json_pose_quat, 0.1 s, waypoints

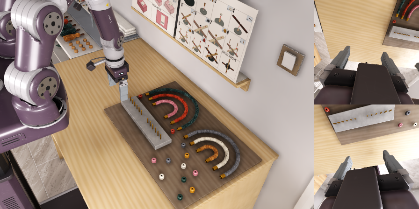R 349 -33 253, 0 0 -100, 0 -100 0, 94. L 423 311 332, 0 0 -100, 0 -100 0, 94. Base. Camera 36 -864 973, 37 64 -67, 86 -50 0
{"right": {"position": [0.349, -0.033, 0.253], "rotation": [0.001, 1.000, 0.000, -0.001], "gripper": 0.094}, "left": {"position": [0.423, 0.311, 0.332], "rotation": [0.000, 1.000, 0.000, -0.001], "gripper": 0.094}, "base": [0.000, 0.000, 0.000]}

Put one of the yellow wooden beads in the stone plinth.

{"right": {"position": [0.349, -0.033, 0.207], "rotation": [0.000, 1.000, 0.000, -0.001]}, "left": {"position": [0.423, 0.311, 0.286], "rotation": [0.000, 1.000, 0.000, 0.000]}, "base": [0.000, -0.001, 0.000]}
